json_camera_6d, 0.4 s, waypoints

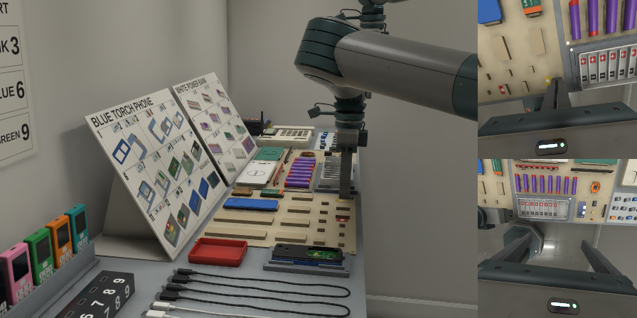R 356 -188 1389, 1 97 25, 31 -25 92, 128. L 258 84 1234, -1 97 26, 24 -25 94, 4. Base. Camera 412, -1 -97 -26
{"right": {"position": [0.356, -0.188, 1.389], "rotation": [-0.951, -0.066, 0.303, 0.309, -0.246, 0.919], "gripper": 0.128}, "left": {"position": [0.258, 0.084, 1.234], "rotation": [-0.972, -0.067, 0.226, 0.235, -0.252, 0.939], "gripper": 0.004}, "base": [0.000, 0.000, 0.000]}

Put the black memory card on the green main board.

{"right": {"position": [0.357, -0.188, 1.389], "rotation": [-0.951, -0.066, 0.303, 0.309, -0.247, 0.918], "gripper": 0.128}, "left": {"position": [0.264, 0.086, 1.232], "rotation": [-0.972, -0.066, 0.227, 0.236, -0.250, 0.939], "gripper": 0.007}, "base": [0.000, 0.000, 0.000]}
